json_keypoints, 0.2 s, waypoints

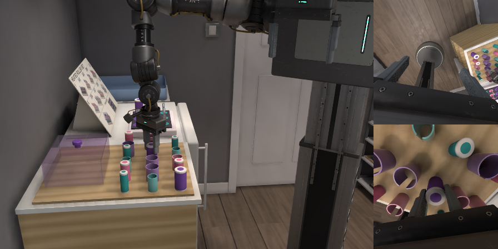R 301 -537 65, 0 0 -100, -21 -98 0, 37. L 457 -7 480, 0 0 -100, 0 -100 0, 110. Base. Camera 1235 196 622, -79 -49 -37, -53 85 0
{"right": {"points": [300.9, -536.5, 185.2, 306.7, -508.9, 65.2, 294.5, -564.6, 65.3]}, "left": {"points": [457.5, -7.1, 599.7, 457.5, -72.0, 479.6, 457.4, 58.0, 479.7]}, "base": [0.0, 0.0, 0.000]}

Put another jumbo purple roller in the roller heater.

{"right": {"points": [300.7, -536.1, 224.3, 305.6, -513.3, 104.2, 295.5, -559.9, 104.4]}, "left": {"points": [457.2, -7.1, 599.7, 457.2, -72.1, 479.7, 457.1, 57.9, 479.8]}}
